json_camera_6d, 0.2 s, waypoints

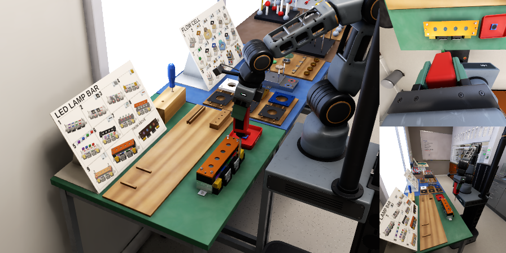R 151 -48 1391, -19 77 61, 34 -53 78, 42. Base. Camera 1029, 0 -83 -56
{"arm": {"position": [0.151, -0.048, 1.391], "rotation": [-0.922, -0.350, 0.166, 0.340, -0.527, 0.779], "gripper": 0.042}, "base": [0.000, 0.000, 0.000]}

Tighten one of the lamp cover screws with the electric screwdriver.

{"arm": {"position": [0.138, -0.106, 1.475], "rotation": [-0.927, -0.344, 0.152, 0.326, -0.536, 0.779], "gripper": 0.032}, "base": [0.000, 0.000, 0.000]}
